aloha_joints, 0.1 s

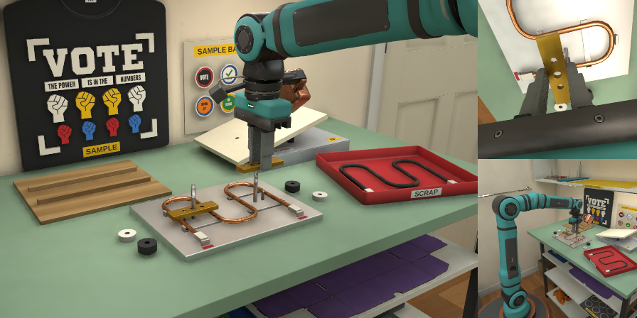R joints -4 1 102 0 76 94, 665 43 101, -1 0 -100, 100 1 -1, 24. Camera -69 590 432, 78 -53 -34, -56 -83 2
[-0.070, 0.025, 1.784, 0.000, 1.334, 1.634, 0.22]

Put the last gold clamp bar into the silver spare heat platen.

[-0.069, 0.048, 1.761, 0.000, 1.330, 1.633, 0.00]
